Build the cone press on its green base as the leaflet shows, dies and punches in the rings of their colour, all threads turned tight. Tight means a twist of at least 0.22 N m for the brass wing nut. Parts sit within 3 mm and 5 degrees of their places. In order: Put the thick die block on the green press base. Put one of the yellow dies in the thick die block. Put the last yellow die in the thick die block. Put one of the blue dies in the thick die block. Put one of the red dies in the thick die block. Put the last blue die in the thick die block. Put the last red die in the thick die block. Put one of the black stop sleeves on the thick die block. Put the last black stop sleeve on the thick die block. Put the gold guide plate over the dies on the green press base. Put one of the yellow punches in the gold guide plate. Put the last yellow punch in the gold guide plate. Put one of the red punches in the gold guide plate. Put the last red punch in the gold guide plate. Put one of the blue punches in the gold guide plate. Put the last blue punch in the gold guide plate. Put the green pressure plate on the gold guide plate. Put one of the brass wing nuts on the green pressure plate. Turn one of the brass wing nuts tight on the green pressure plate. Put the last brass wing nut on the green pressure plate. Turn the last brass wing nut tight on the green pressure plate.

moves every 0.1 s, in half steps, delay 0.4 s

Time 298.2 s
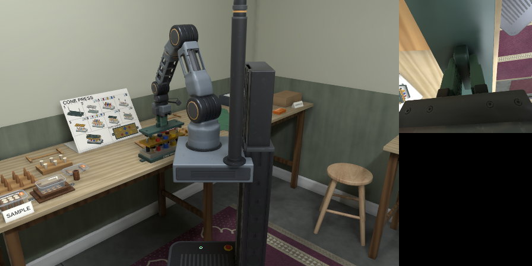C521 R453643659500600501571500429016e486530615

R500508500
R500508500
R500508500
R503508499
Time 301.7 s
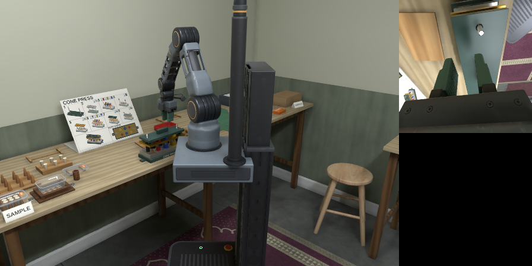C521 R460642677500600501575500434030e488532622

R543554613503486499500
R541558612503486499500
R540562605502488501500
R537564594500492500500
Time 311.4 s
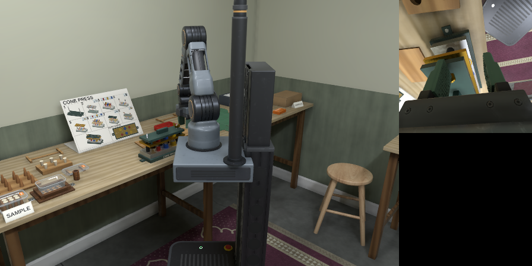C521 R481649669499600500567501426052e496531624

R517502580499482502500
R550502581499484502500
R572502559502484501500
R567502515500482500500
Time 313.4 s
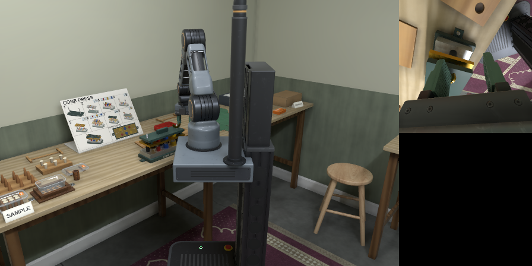C521 R482650679499600500597501477052e496535630

R457502555497484501500
R478502588499484502500
R509502596500484500500
R536504572500482500500
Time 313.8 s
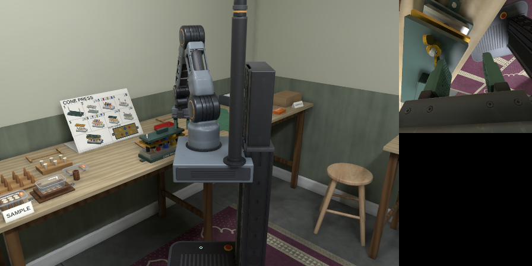C521 R475650667500600501600500491051e493531623

R553502523500482500500
R552502472502484501500
R536502428502484501500
R507502413500484500500
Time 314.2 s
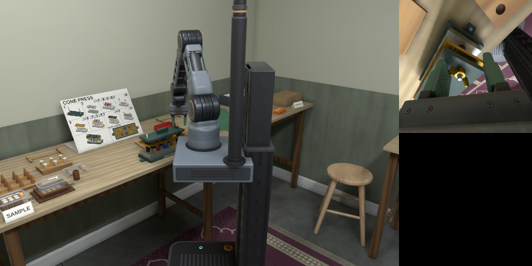C521 R475650684500600499600500503052e493537632

R476502428499482497500
R455504472501482498500
R447504526500482500500
R452504553499486502500
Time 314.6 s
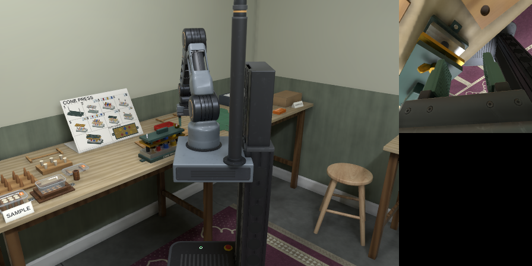C521 R483650675499600500599501513052e496534628

R461502539499492502500
R475502512
R487502495500500500500
R497502497
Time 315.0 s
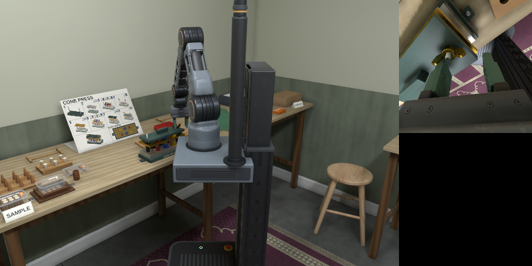C521 R474650673500600500597500526052e493533625

hold
hold
R500502500500500500464
hold
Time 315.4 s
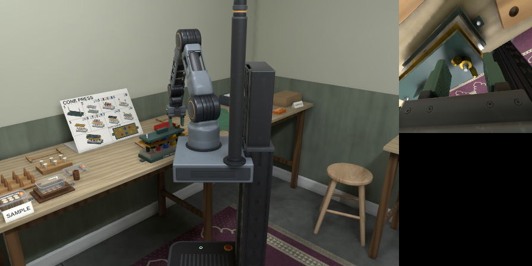C521 R470650675500600500596500528052e490535628

hold
hold
hold
hold
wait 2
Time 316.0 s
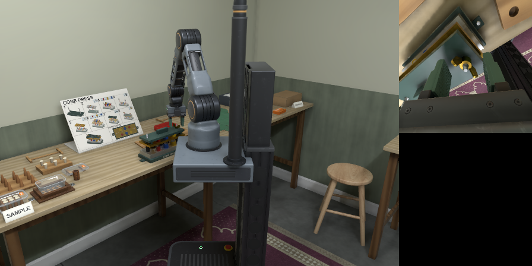C521 R470650676500600500596500528048e490535628

hold
hold
R500502500500514500500
R500502500500548500500
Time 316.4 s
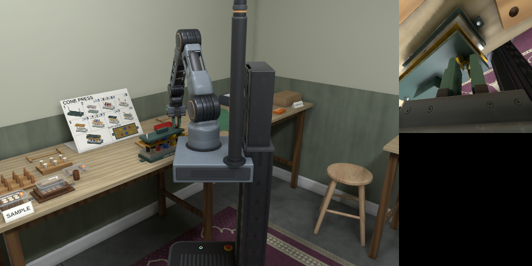C521 R470650676500600500596500528016e490535628

R500502500500582500500
R500502500500602500500
R500502500500606500500
R500502500500596500500
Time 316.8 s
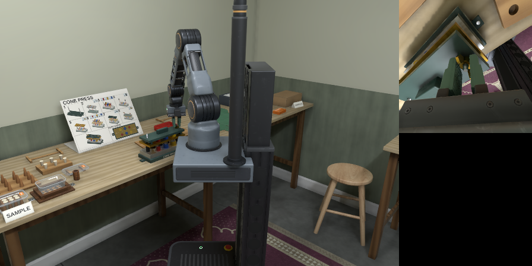C521 R470650676500600500598500521016e490535628

R500502500500580500500
R500502500500560500500
R500502500500540500497
R500502500500520500505
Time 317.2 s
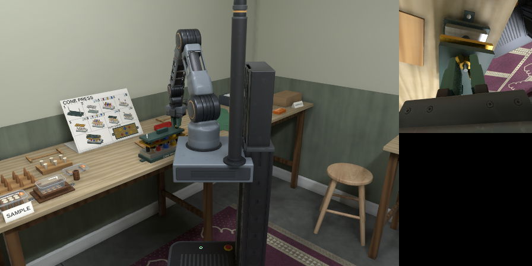C521 R470650676500600500588500452017e490535628

hold
hold
hold
hold
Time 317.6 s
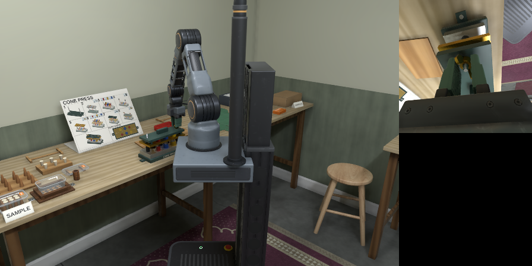C521 R470650676500600500565500424019e490535628

R500502500500504500510
hold
hold
hold
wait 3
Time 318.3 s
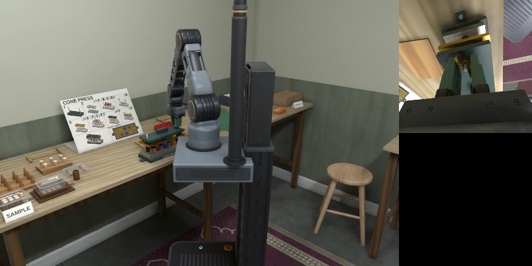C521 R470650676500600500564500423018e490535628

R500500500
R500494500
R500480500
R500468506500496500500
R500462525500486500500
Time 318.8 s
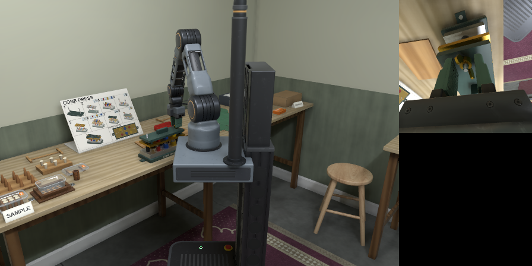C521 R470650676500600500563500423029e490535628

R502472554500470500500
R506496587500448500500
R505520606500430500500
R506536610500420500500
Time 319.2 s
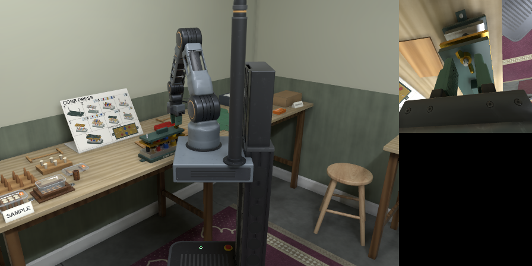C521 R470646676500600500564500423029e491533625

R504546603500414500500
R506554599500414500500
R505566595502416501500
R504578586502422501500
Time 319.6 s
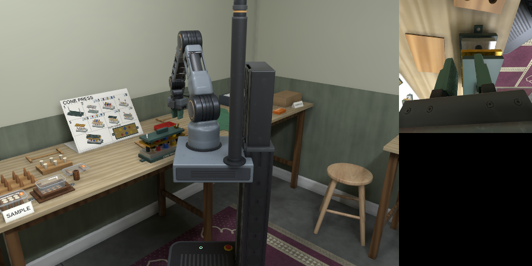C521 R471644692500600500586500449029e491538633

R503582571503434499500
R503574546503454499500
R501556522502474501500
R500530506502488501500
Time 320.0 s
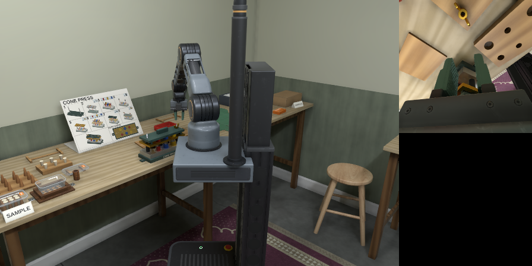C521 R471654713500600499600500507029e490554649

hold
hold
hold
hold
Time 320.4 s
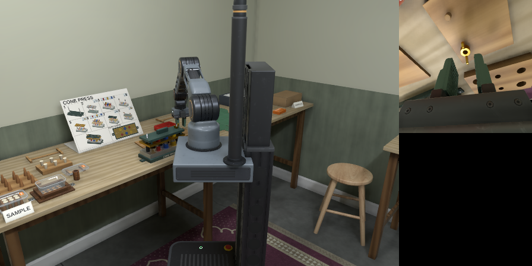C521 R472668723500600500591500541029e490570657

R499508496500502500500
R501514492
R501522492
R499528496
R498536499
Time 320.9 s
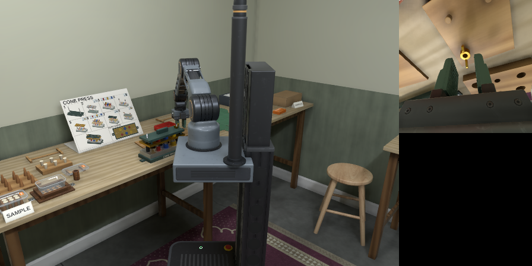C521 R472669723500600500590500543029e489570658

R500540500
R500534500
R500522500
R500512500
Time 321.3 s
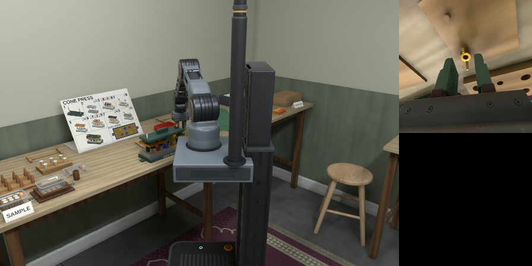C521 R472674722500600500591500542029e489573659

hold
hold
hold
R500500500500500500471
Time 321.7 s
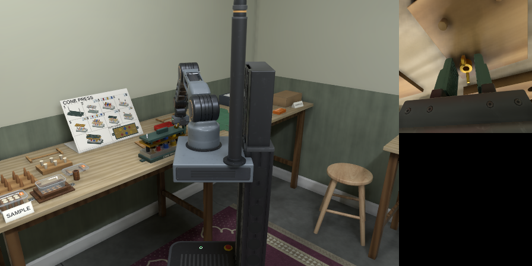C521 R472679722500600500591500542029e489576660

hold
R500502500
hold
hold
hold
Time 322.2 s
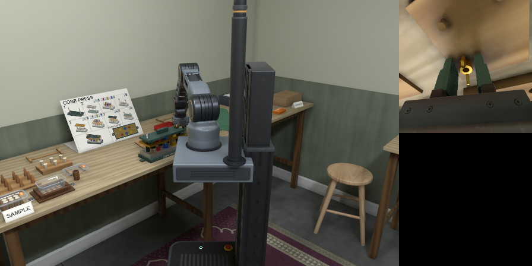C521 R472680722500600500591500542028e489576660

R500496500
R500486500
R499470497
R496456494
R488440479500498500500
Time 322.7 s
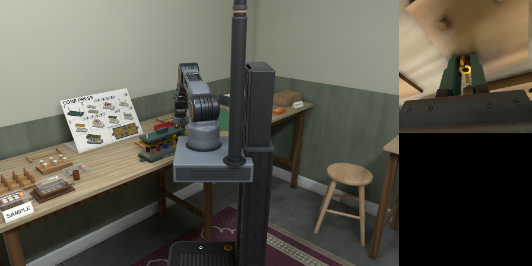C521 R472680722500600500591500542018e489576660

R478424454500496500500
R467418429500494500500
R459424411498492499500
R453436399498490499500
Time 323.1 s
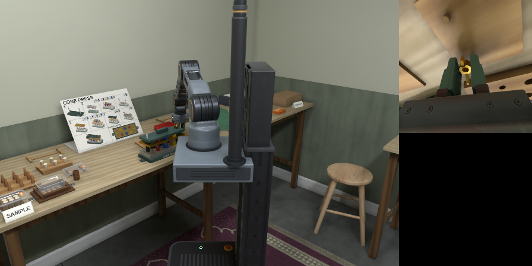C521 R472674721500600500591500542018e489572658

R448444393498490499500
R448450389497490501500
R449456387497490501500
R447462384500490500500
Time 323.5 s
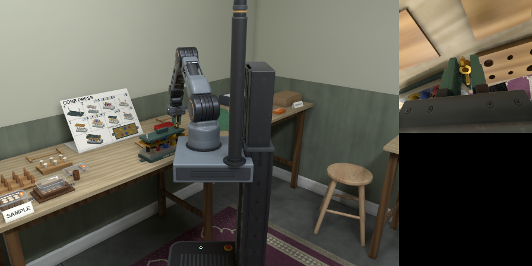C521 R465656706500600501589500546018e486550644

R445468383500490500500
R444474383498490499500
R444480383497490501500
R445486383497492501500
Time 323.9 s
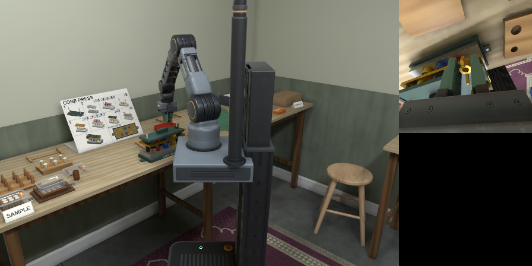C521 R456647686500600500585500552018e484539632

R450494389500494500500
R457506411500494500500
R471518439
R482520466
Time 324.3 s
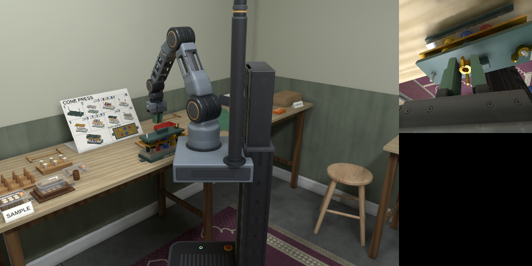C521 R444641662500600501581500558018e483531616

R492512487
hold
hold
hold
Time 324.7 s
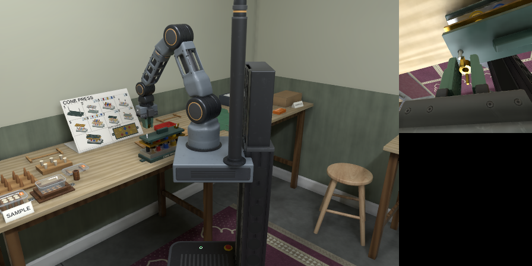C521 R436641643500600501579499561018e481529608

R500506500
R501510498
R501512498
R500512500
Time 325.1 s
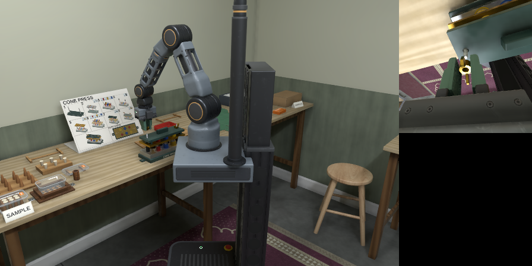C521 R435642641500600501579500561018e480529608

R500514500
R500514500
R500514500
R500514500
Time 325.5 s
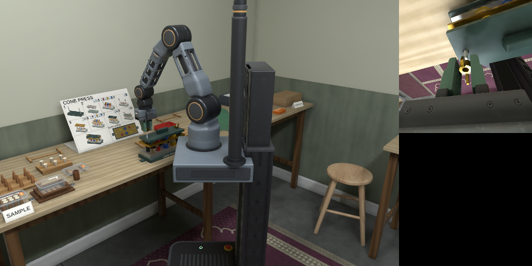C521 R435644641500600501579500561018e479530608

R500514500
R500512500
R500512500
R500514500
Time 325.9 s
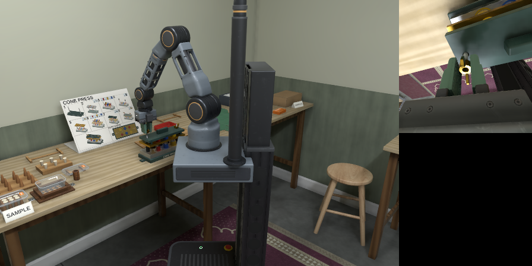C521 R435646641500600501579500561018e477531610

R500514500
R500514500
R500514500
R500512500500508500500
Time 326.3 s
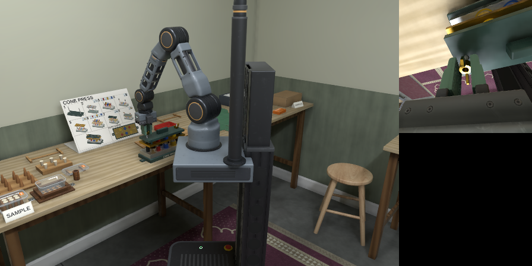C521 R435649641500600501579500561018e476532611

R500508500500546500500
R500506500500588500500
R500506500497612501500
R500506500499610502500
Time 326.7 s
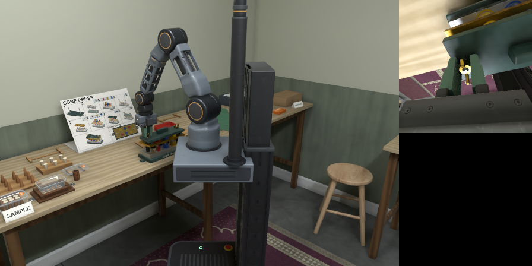C521 R435651641500600501579500561018e474533612

R500506500500572500500
R500506500500530500500
hold
hold
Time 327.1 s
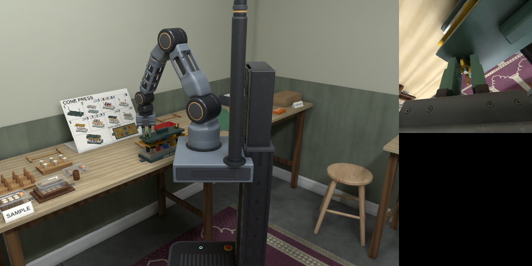C521 R435651641500600500600500504018e474533612

R500502500
hold
hold
hold
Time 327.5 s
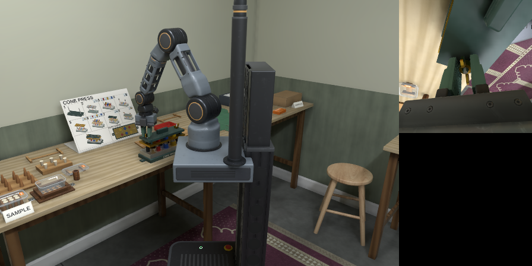C521 R435651641500600500598500482018e474533612

R500502500500500500534
hold
hold
hold
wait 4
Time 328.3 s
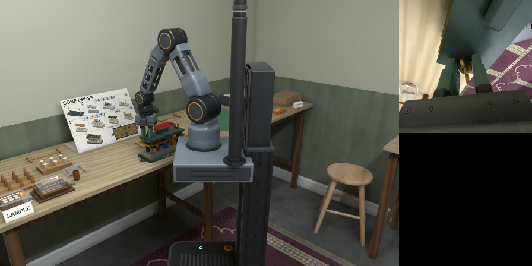C521 R435651641500600500598500482028e474533612

R498502499
R486498485500496500500
R471492469498494499500
R456492457498490499500
R446494460500486500500
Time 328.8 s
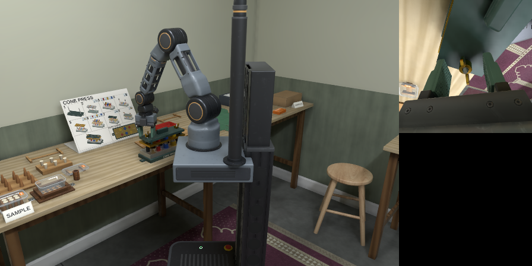C521 R435651641500600500598500482052e474533612

R449498499500482500500
R456500546500482500500
R482502581500484500500
R512504587499484502500
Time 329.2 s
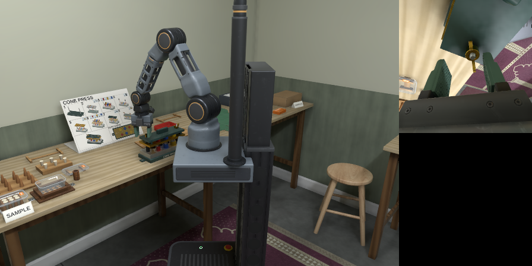C521 R429649634500600500599500487052e471533608

R540502554499482502500
R556502509500482500500
R549502456503482499500
R536504415501482498500
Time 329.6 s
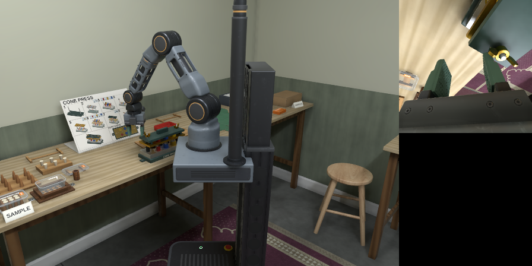C521 R422649642501600500600499498052e468536612

R506504405500484500500
R475502421500484500500
R453502471500484500500
R442504520498484499500
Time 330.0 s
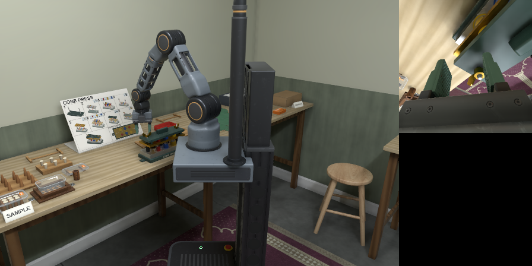C521 R431649646500600500599500511051e473534614

R455502563500484500500
R476502587500482500500
R512502574499482502500
R544504539499482502500
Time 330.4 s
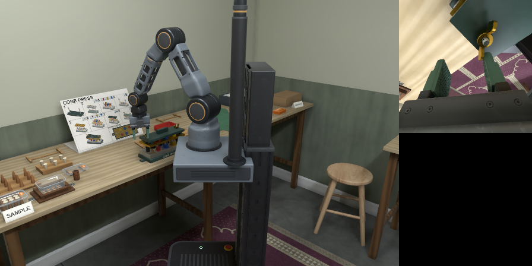C521 R427649631500600500597500524052e470534608

R561502483500484500500
R562502439501484498500
R540502415501482498500
R512502411500482500500
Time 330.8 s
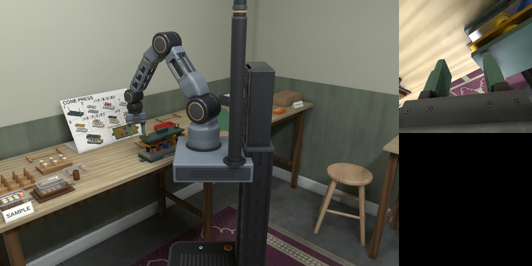C521 R423649645500600500594500535052e469537614

R472504446500484500500
R444504489500484500500
R436504537500484500500
R444502569500482500500
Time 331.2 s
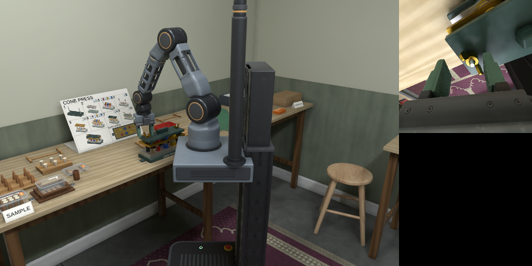C521 R434650636500600500589500546052e475532609

R478502575499482502500
R518504557498484499500
R556502515500484500500
R577502474500482500500
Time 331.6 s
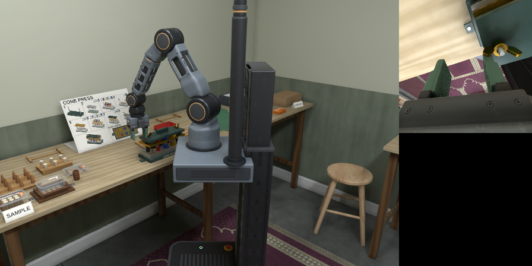C521 R426650632500600500583499556052e470533608

R571502438500482500500
R549502420500484500500
R502502435500484500500
R460504463500484500500
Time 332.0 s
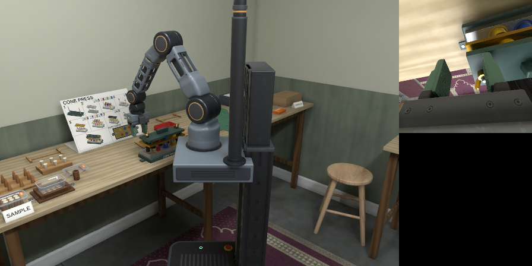C521 R429650642500600500574500567051e473533612

R430504505501484498500
R422504541500482500500
R446502564499482502500
R488502566498482499500
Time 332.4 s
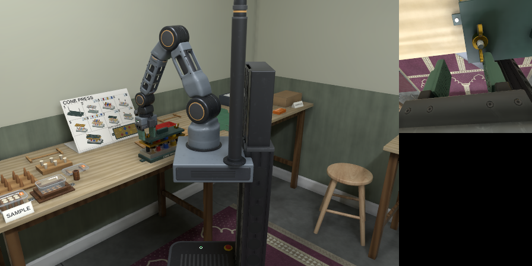C521 R437650630500600500566500575053e476530606

R536502536500484500500
R571502504502484501500
R568504494500488500500
R542504506
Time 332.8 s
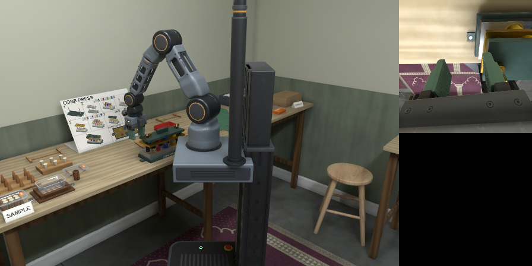C521 R423650635500600500557500582052e469535609

R512504513500500500500
hold
R502502501
hold
